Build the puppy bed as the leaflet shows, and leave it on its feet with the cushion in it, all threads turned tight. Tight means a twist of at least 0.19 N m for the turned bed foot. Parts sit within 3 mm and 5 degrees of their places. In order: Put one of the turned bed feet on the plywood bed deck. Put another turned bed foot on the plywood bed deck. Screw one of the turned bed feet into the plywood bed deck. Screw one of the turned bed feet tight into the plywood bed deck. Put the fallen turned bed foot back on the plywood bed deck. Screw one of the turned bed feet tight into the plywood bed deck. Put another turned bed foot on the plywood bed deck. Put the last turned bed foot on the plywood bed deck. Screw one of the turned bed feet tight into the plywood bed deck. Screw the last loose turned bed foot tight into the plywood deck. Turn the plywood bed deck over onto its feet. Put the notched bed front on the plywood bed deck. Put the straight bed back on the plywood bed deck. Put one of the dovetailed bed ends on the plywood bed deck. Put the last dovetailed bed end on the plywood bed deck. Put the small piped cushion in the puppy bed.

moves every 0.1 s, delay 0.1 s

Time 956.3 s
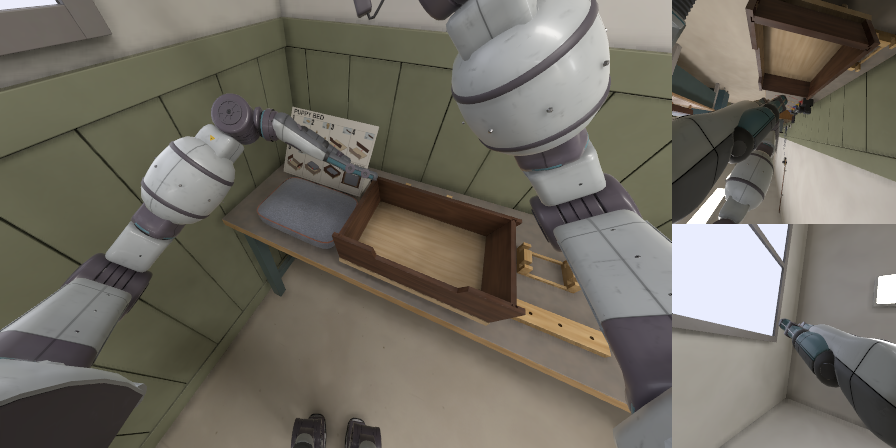C550 R493455362465450579451438439035t573627592i537677620m506690626e606578318 L511559377590465525457427553035t572372592i537323619m506311626e382607303 E505550

R478525468538498484500 L509528524508507518500
R472537475535499481500t499500500 L504530524509508517500
R470545484531499479500t501500500 L500532524509509516500
R470551493526498478500t501500500 L498531523509510515500
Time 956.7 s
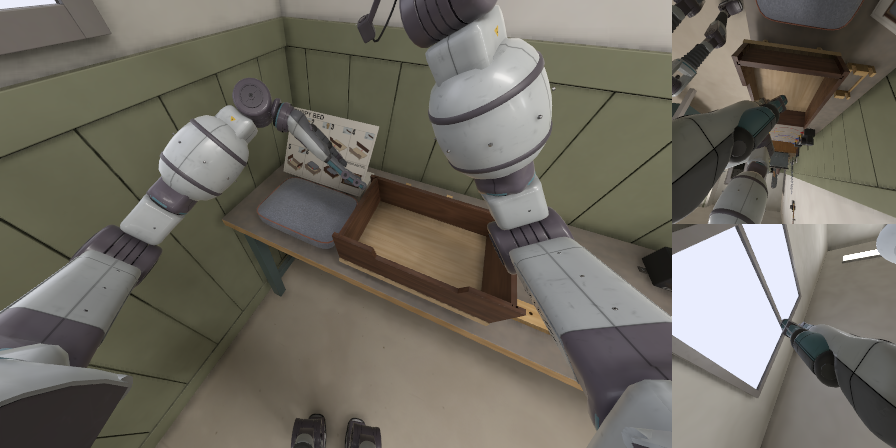C550 R482467349448429548443488419034t572628592i537677620m506690626e596593316 L514572386598485511482413546035t572372592i537323619m506311626e387599313 E505550

R470558504522498478500 L494531522509510514500
R469560511519499478500 L490531522509510514500
R468561513517500477500t501499500 L485530522509510513500
R469560513516500477500t500499500 L482528521509510512500
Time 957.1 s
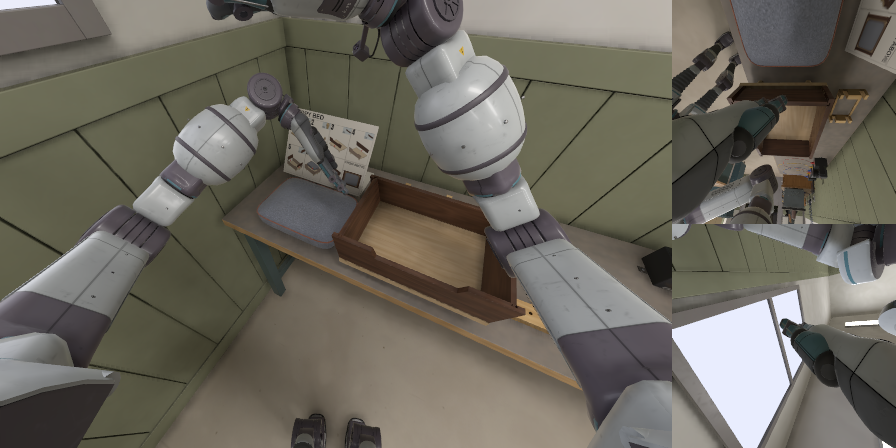C550 R468492351427437527446529421035t573628592i537677620m506690626e597591316 L510585395600503495505406535035t572372592i537323619m506311626e391592320 E505550

R474561515515500477500t499500500 L480527520509509512500
R481561517513500477500 L478526519509509511500
R489561521511501477500 L475523519509509510500
R495562525510501477500 L472522519508509510500
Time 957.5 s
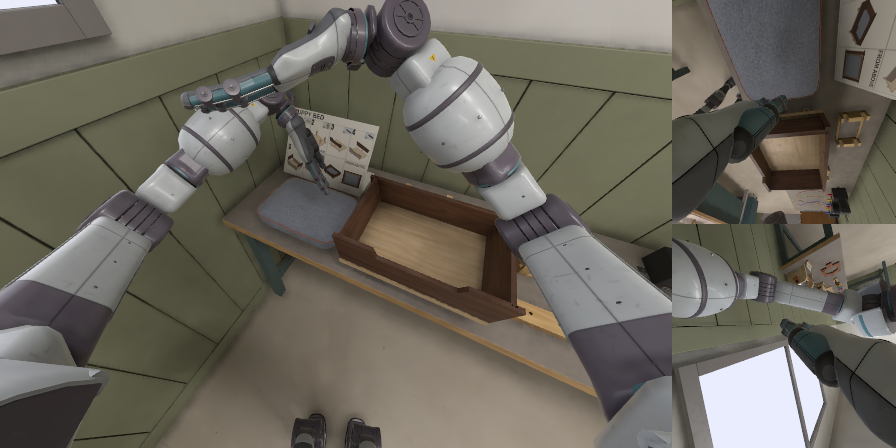C550 R459522359409461516462562431035t572628592i537677620m506690626e600583318 L499598403596521481525405519035t572372592i537323619m506311626e393587324 E505550

R497562527510501477500 L470520518508509509500
R496562526509501477500 L469520517508509509500
R496562526509501477500 L468519516508509509500
R496562526509501477500 L467516516508508508500
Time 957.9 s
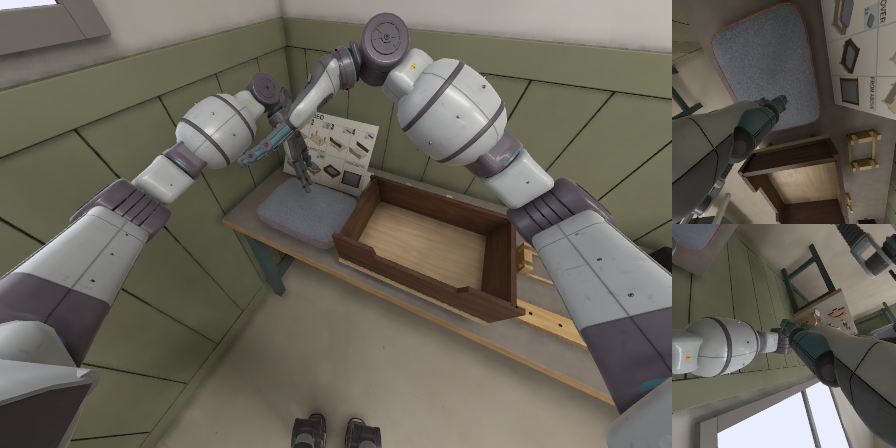C550 R457545368402485513480578440035t572628592i537677620m506690626e602576321 L487605409590533473536407506035t572372592i537323619m506311626e393582326 E505550

R499561525509501477500 L466513515508508508500
R504560525509502476500 L465512513507507508500
R514557524508502476500 L464509512507507507500
R523554523507503475500 L463508511507507507500
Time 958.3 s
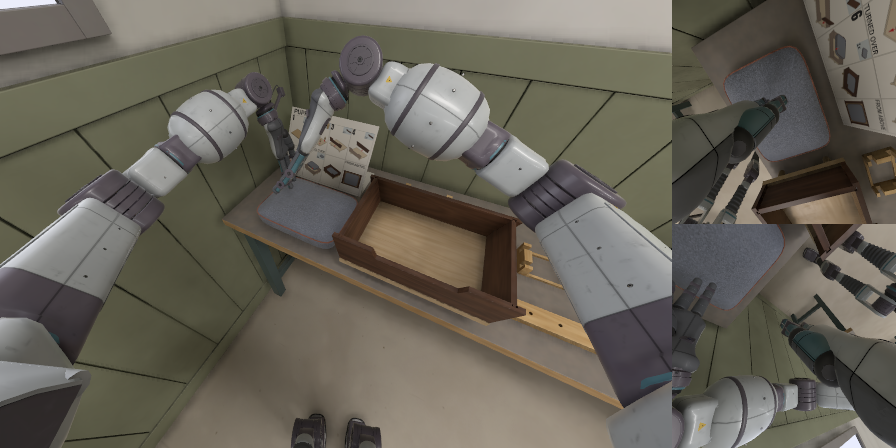C550 R459571379402515514506587451035t572628592i537677620m506690626e601568324 L473611415583545467545411492035t572372592i537323619m506311626e391577326 E505550

R531553522507504475500 L462509511507507507500
R534552522508504474500 L463507511507506506500
R535553522507503474500 L465509510506506506500
R534552522507503474500 L468511509505505506500
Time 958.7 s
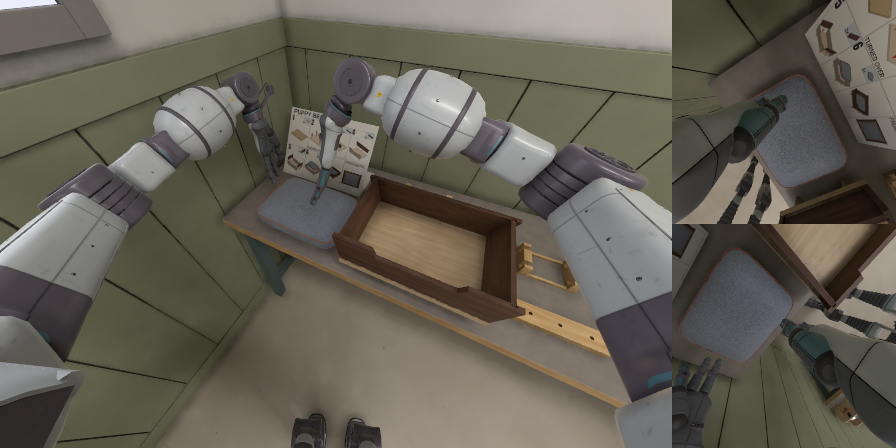C550 R473595389413545521535585460035t572628592i537677620m506690626e602561325 L457615419576555464551417479035t572372592i537323619m506311626e387574326 E505550

R533553522507504475500 L473513508505504505500
R531552521507504476500 L480516506504503503500
R525553516506503480500 L487517504502503502500
R517548512505502485500 L492516502501502502500
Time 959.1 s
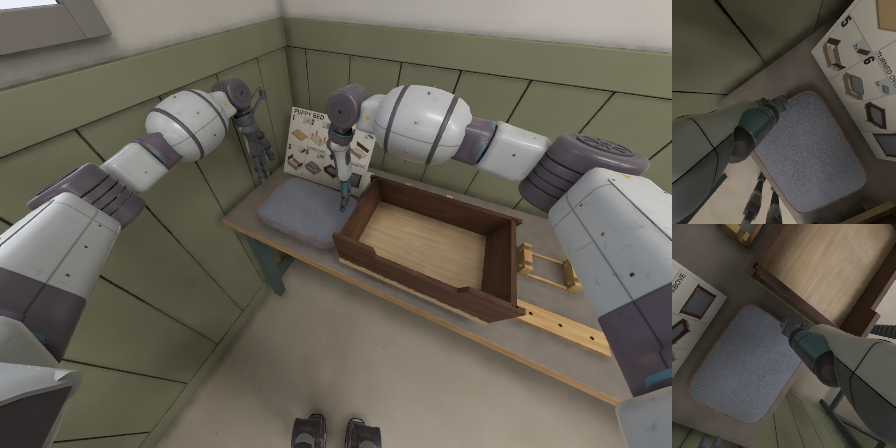C550 R488620398434569530561572467035t572628592i537677620m506690626e599559327 L447622422570561463554420472035t572372592i537323619m506311626e386574325 E505550

R509540506 L496515501
R503529502501501497500 L498514500
R500515499500501499500 L500508500
hold
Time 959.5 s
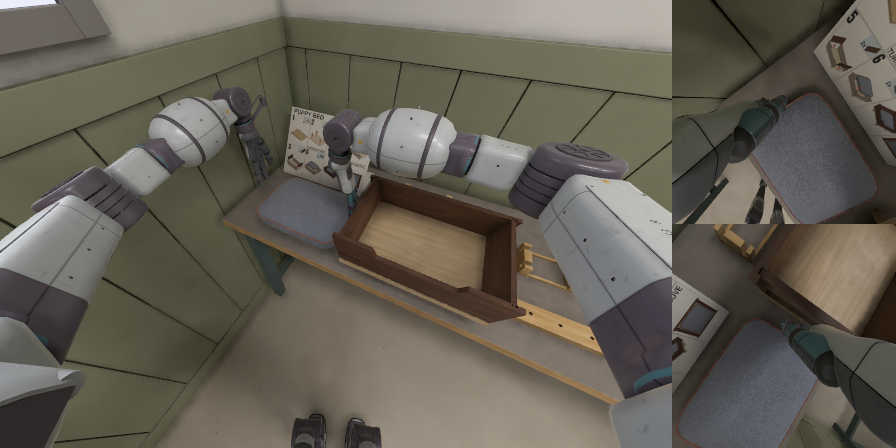C550 R490630399438572532564570467035t572628592i537677620m506690626e597563327 L446626422570561463554421472035t572372592i537323619m506311626e386575324 E505550

hold
L500501499
hold
hold
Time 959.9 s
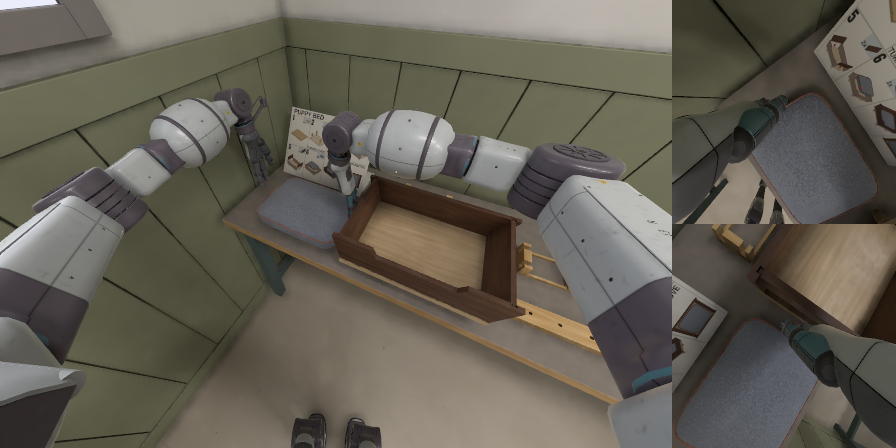C550 R490630399438572532564570467035t572628592i537677620m506690626e596563327 L447627422570562463555421472035t572372592i537323619m506311626e386575324 E505550

hold
L501500500
hold
hold
hold
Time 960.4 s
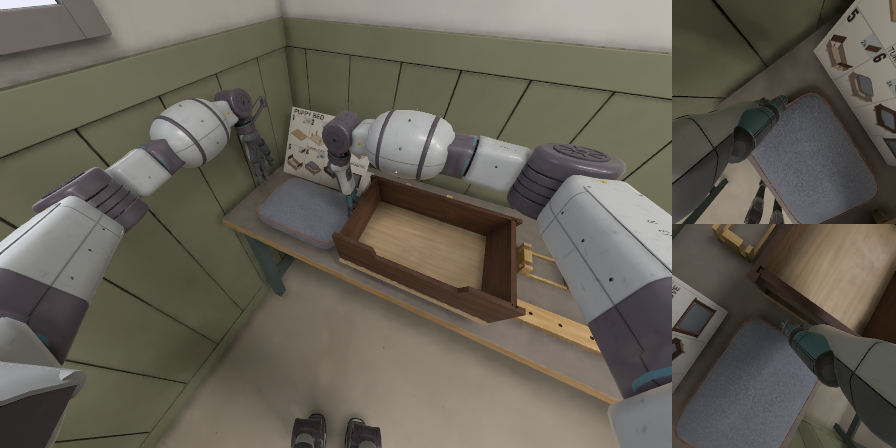C550 R490630399438572532564570467035t572628592i537677620m506690626e596562327 L447627422570562463555421472035t572372592i537323619m506311626e386575324 E505550

R499514501 L501513499
R498526501 L502525498
R497535501 L504534498500500500500
R496530502 L505530499
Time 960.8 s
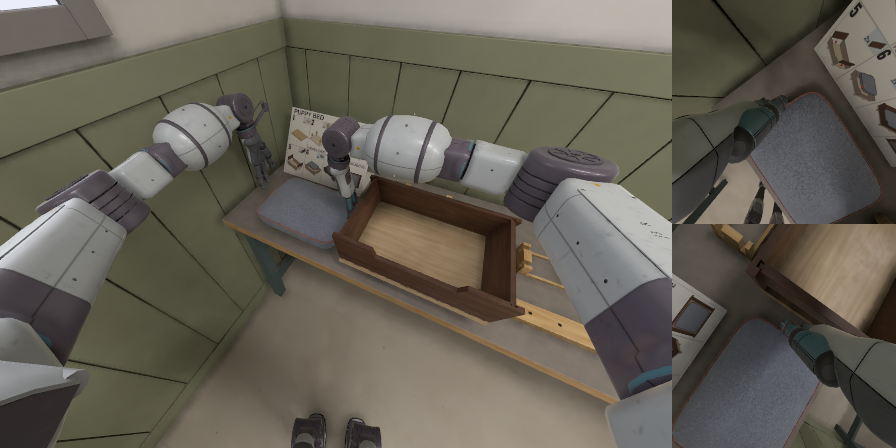C550 R489639399438572532564569467035t572628592i537677620m506690626e595567327 L448635421570561463555421472035t572372592i537323619m506311626e387579324 E505550

R494527503 L506527498
R493526503 L507525495e505515496
R492521504501501500500 L509521494
R491514505501501501500 L510516494
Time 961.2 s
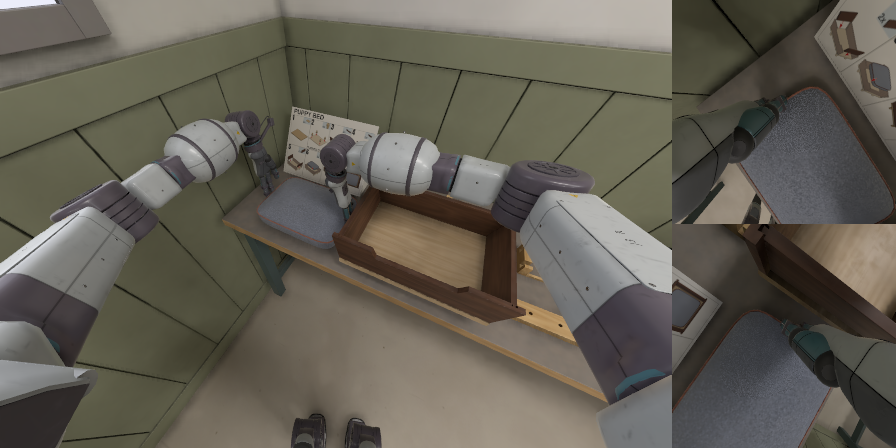C550 R487648401438572532564569467036t572628592i537679617m506690625e590572327 L450644420570562463555421471036t572372592i537322618m506310625e389584323 E505550

R490508504501500503500 L512511494
R489504505502500504500i500496505 L513508493i500502503
R488502506503500506500i500495506m500497504 L514505493m500503504
R487499507503500507500m499495506 L515502493i500506508m500505506
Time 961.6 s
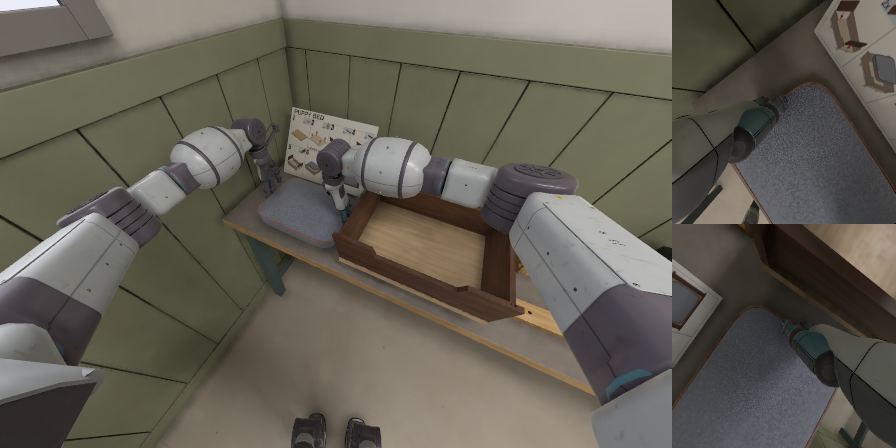C550 R485650403439572532564569466039t572628592i538682613m507693621e587573328 L453647419568565465557424470040t572372592i538317612m507306621e388585322 E505550

R486493507503500507500 L515496494i500508510
R486485507504500507500i500491511 L516488494i499509512m499507508
R486473506505500508500i500490513m499492509e506491501 L517476493i499510513m499507509
R486464505i500488514 L519467491i499512516m499510512
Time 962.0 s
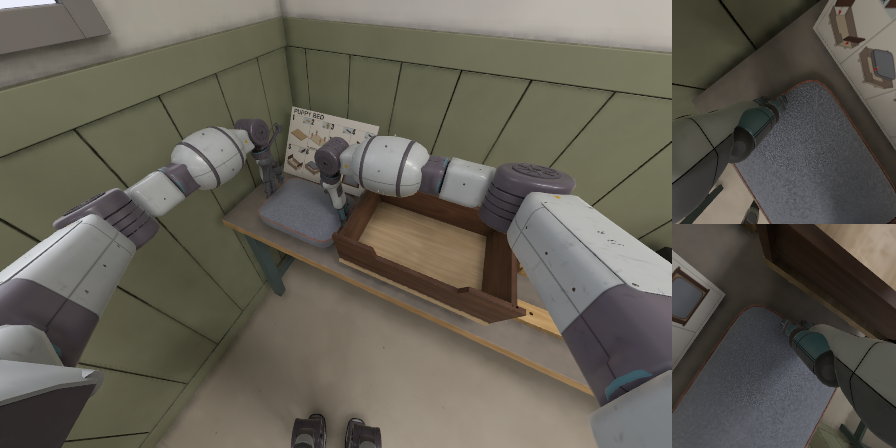C550 R483647403437571533562571467041t572628592i538683611m506695619e588570327 L455644417567565465558424470042t572372592i538315610m507305618e387584321 E505550

R484456505504499507500i500487516 L520461490i499514517m499511514
R482451506504499507500m500492510 L521456490m499512515
R481446508504499508500i500484518m500491511 L522452491i500516519m499511513
R480446508504499508500i500484520m499490513 L523451490i500515517m500513515
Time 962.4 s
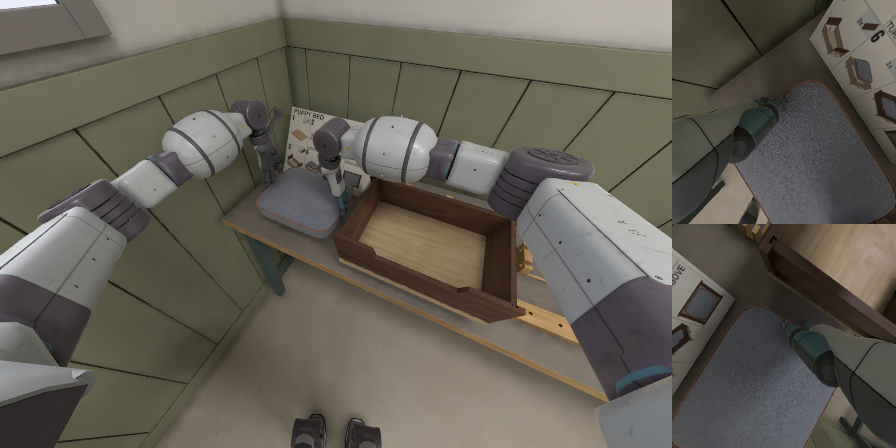C550 R481629404436568535560573468041t572628592i538684610m507695617e589562330 L457627416567566466559425470041t572372592i537317611m506305619e385577323 E505550

R480445507504499508500i500482521m499489514 L524450489i500515518m500514516
R480444506504499508500m499488515 L524449489i501515517m500514515
R480444506i499483520m499486517 L523448490i501516518m500515516
R481445506i499482520m498485518 L521448492i501518520m500515516
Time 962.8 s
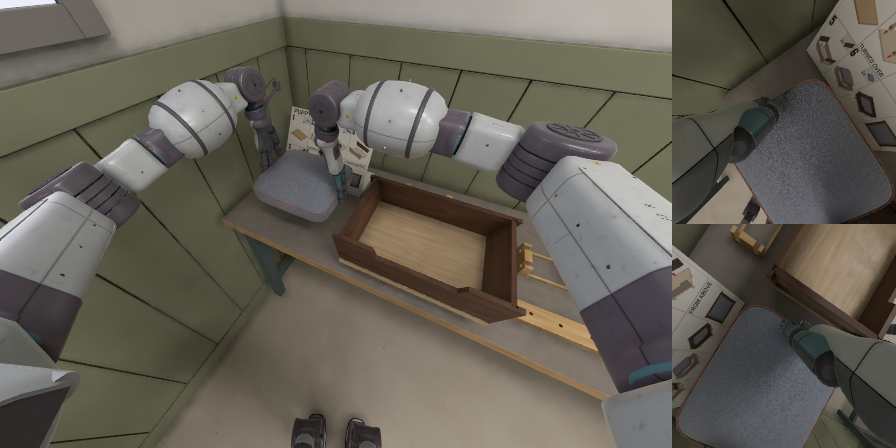C550 R479608406435567536559574469041t572628592i539684611m507695618e589552331 L460607414566567467560426470039t572372592i538317612m506307622e384569325 E505550

R482445505i499481521m498484519 L519448492i500518519e503476508
R484449505503499508500i499480521m498483519 L518452492i500519520m500515516e500470507
R486465504i498479522m498481520 L516468493i500519520m499515516e500479504
Ri498478522m499481519 Li500519519m499515515
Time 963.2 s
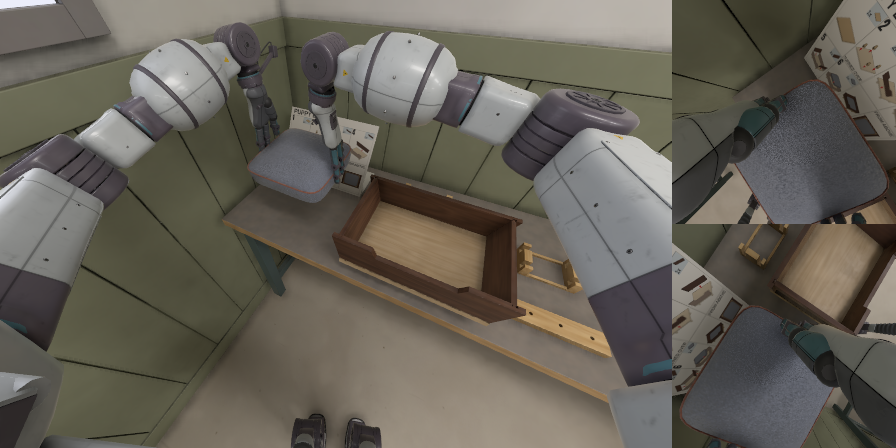C550 R477587407435567535559574468038t572628592i538681615m506692623e587542332 L462586414566567467560426470037t572372592i538320615m507310625e384556328 E505550

Ri498478521 Li499520520m499514514
Ri498479519 Li499520519
L512500496497502493500
Rm500487512 Lm500510510
